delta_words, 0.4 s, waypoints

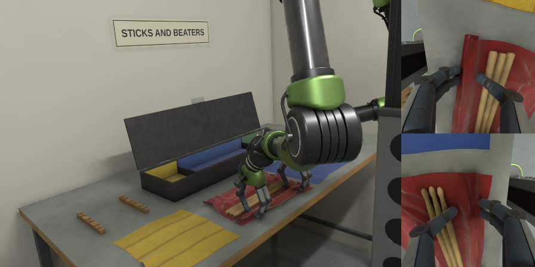R 297 473 1064, 1 100 0, 68 0 -73, 40, tips 0 -29 145, 12 28 147, -12 28 147. L 125 474 903, -1 100 0, -69 0 73, 29, tips 0 24 146, 12 -22 147, -12 -23 146. Base. Camera 1295, -2 24 97, 100 8 0

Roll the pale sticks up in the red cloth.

R down 7 tipaway 0 open 1t500500500i500500499m500499500 L down 6 tipaway 0 open 1t500500500i500500500m500500500 B500500500
